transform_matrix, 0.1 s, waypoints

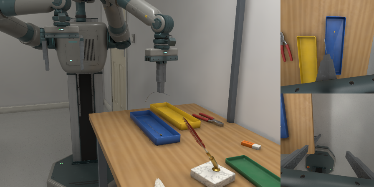R 572 -50 251, 0 0 -100, 0 -100 0, 128. L 679 335 164, 0 0 -100, 33 -94 0, 0. Camera 1637 79 383, -96 17 -23, 18 98 0
right matrix: 1.000 0.000 -0.002 0.572 0.000 -1.000 0.000 -0.050 -0.002 0.000 -1.000 0.251; gripper: 0.128
left matrix: 0.945 0.328 0.001 0.679 0.328 -0.945 -0.005 0.335 -0.001 0.005 -1.000 0.164; gripper: 0.000

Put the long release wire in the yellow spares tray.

right matrix: 1.000 0.000 -0.001 0.572 0.000 -1.000 -0.001 -0.050 -0.001 0.001 -1.000 0.251
left matrix: 0.969 0.245 -0.010 0.649 0.245 -0.970 -0.003 0.396 -0.010 0.000 -1.000 0.163
